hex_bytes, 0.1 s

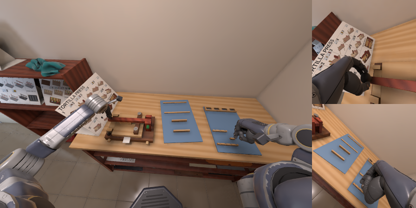R 365 440 223, 0 100 -1, -9 1 100, 0, tips 21 44 80, 17 48 124, 6 44 75, -10 40 66, -22 38 59. L -306 534 425, 0 100 0, 51 0 -86, 24, tips 14 -28 124, 24 -67 125, 6 -68 125, -10 -43 56, -22 -42 51. Base. Camera 701, 0 72 70, 100 0 0

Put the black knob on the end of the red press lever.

800800800800800800FFF8008008008008008008008008008008008008008008007FC7FD81F800800800E77800800800800800800800800800800800800800800800800800800
